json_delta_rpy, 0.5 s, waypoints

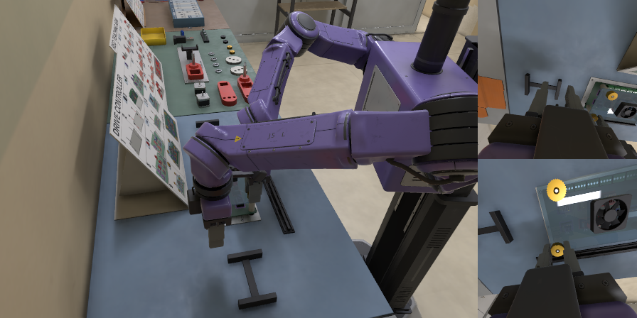R 438 152 79, 0 0 -100, 24 -97 0, 25. L 520 320 132, 0 0 -100, 24 -97 0, 36. Base. Camera 478 766 696, 0 -77 -64, -100 -2 3

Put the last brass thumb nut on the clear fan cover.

{"right": {"position": {"x": 0.2, "y": 0.4, "z": -1.6}, "rotation": {"roll": -0.2, "pitch": -0.3, "yaw": -0.4}, "grip": 0.38}, "left": {"position": {"x": 0.3, "y": 0.3, "z": -0.4}}}
